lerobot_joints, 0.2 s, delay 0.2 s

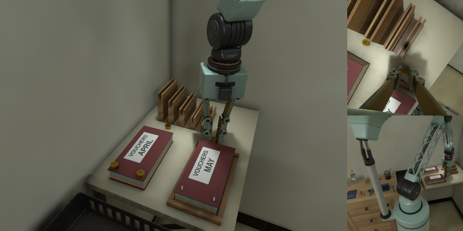R joints 47 47 110 0 23 18, 530 -531 30, 0 0 -100, -90 -43 0, 20. Torso joints 143. Camera 423 61 510, 33 -76 -57, -92 -40 1
{"j1.pos": 46.7, "j2.pos": 46.7, "j3.pos": 110.3, "j4.pos": -0.1, "j5.pos": 22.9, "j6.pos": 18.0, "grip.pos": 12, "t1.pos": 142.6}

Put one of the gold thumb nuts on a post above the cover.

{"j1.pos": 46.1, "j2.pos": 42.1, "j3.pos": 111.5, "j4.pos": -0.2, "j5.pos": 26.5, "j6.pos": 7.0, "grip.pos": 7, "t1.pos": 142.7}
